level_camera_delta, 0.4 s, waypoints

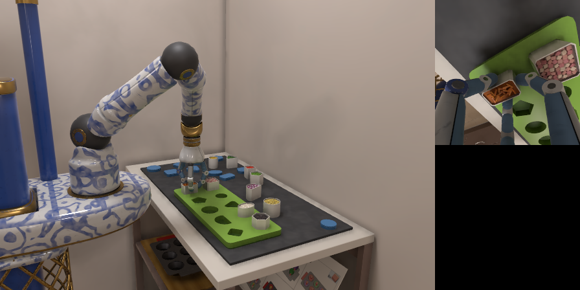R -89 491 1242, -1 100 -2, 84 0 -55, 33, tips 0 -26 146, 20 11 146, -21 12 146. Base. Camera 542, 0 27 96, 100 0 0

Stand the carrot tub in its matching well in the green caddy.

R500493499500500500507t500497500i504502500m497501500 B500500500
